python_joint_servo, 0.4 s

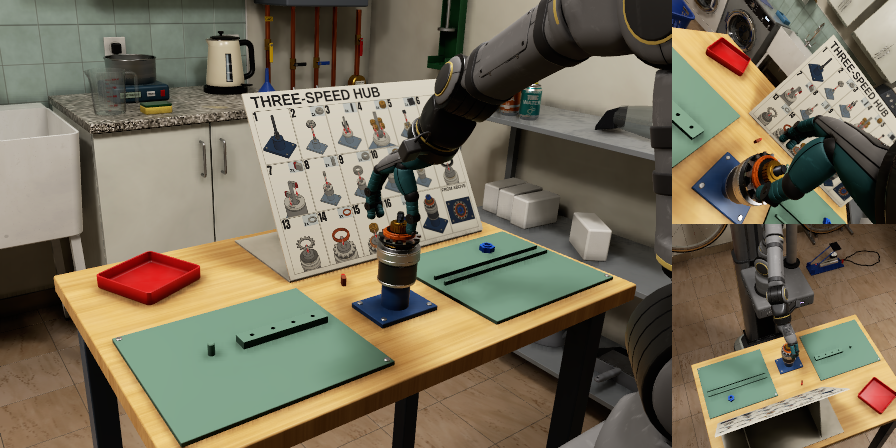R joints -40 7 -55 112 26 30 -32, 502 -62 128, 0 0 -100, 100 0 0, 62, tips 12 2 104, 20 76 105, 5 76 105. Torso joints 530. Base. Camera -108 461 422, 76 -54 -36, -57 -82 3
arm.servo_j([-0.696, 0.115, -0.956, 1.963, 0.461, 0.522, -0.557])
arm.gripper.move(0.062)
arm.move_thumb(0.012, 0.002, 0.104)
arm.move_index(0.020, 0.076, 0.105)
arm.move_middle(0.005, 0.076, 0.105)
torso.move(0.530)
base.move(0.000, 0.000, 0.000)

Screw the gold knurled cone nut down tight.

arm.servo_j([-0.521, 0.148, -0.864, 1.923, 0.729, 0.677, -1.031])
arm.gripper.move(0.037)
arm.move_thumb(0.012, 0.016, 0.104)
arm.move_index(0.020, 0.063, 0.105)
arm.move_middle(0.005, 0.062, 0.105)
